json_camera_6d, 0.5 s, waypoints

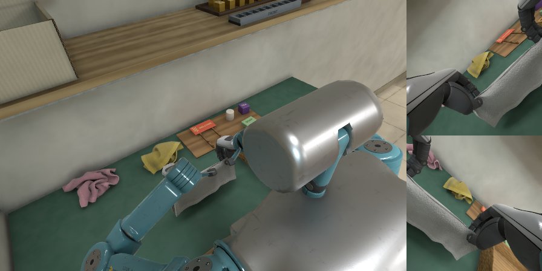R 80 90 893, 3 72 70, -56 -56 60, 5, tips 16 41 122, 22 61 125, 5 62 124. L -87 171 815, 3 72 70, 56 57 -61, 5, tips 18 -40 122, 21 -61 125, 4 -60 125. Base. Camera 794, -6 -75 -66
{"right": {"position": [0.080, 0.090, 0.893], "rotation": [-0.827, 0.409, -0.385, -0.561, -0.565, 0.605], "gripper": 0.005, "thumb": [0.016, 0.041, 0.122], "index": [0.022, 0.061, 0.125], "middle": [0.005, 0.062, 0.124]}, "left": {"position": [-0.087, 0.171, 0.815], "rotation": [0.831, -0.406, 0.380, 0.555, 0.568, -0.608], "gripper": 0.005, "thumb": [0.018, -0.040, 0.122], "index": [0.021, -0.061, 0.125], "middle": [0.004, -0.060, 0.125]}, "base": [0.000, 0.000, 0.000]}

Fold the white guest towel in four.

{"right": {"position": [0.080, 0.090, 0.893], "rotation": [-0.827, 0.411, -0.383, -0.560, -0.556, 0.614], "gripper": 0.000, "thumb": [0.017, 0.053, 0.117], "index": [0.021, 0.050, 0.121], "middle": [0.004, 0.057, 0.123]}, "left": {"position": [-0.087, 0.172, 0.815], "rotation": [0.831, -0.404, 0.382, 0.555, 0.565, -0.610], "gripper": 0.000, "thumb": [0.017, -0.053, 0.117], "index": [0.021, -0.051, 0.121], "middle": [0.004, -0.056, 0.123]}, "base": [0.000, 0.000, 0.000]}
